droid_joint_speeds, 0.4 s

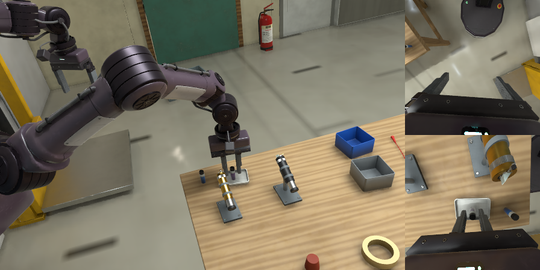R joints -32 127 -2 89 -52 31 84, 435 -535 36, -3 -1 -100, -43 90 0, 28. L joints 160 -10 -133 86 -26 71 -158, 437 -81 288, 0 0 -100, 0 100 0, 110. Torso joints 616. Camera -242 -786 677, 74 36 -57, 34 -93 -15

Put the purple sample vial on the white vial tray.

[0.15, 0.05, -0.04, 0.01, -0.10, 0.09, -0.04, 0.75, 0.00, 0.00, 0.00, 0.00, 0.00, 0.00, 0.00, 0.00, 0.000]
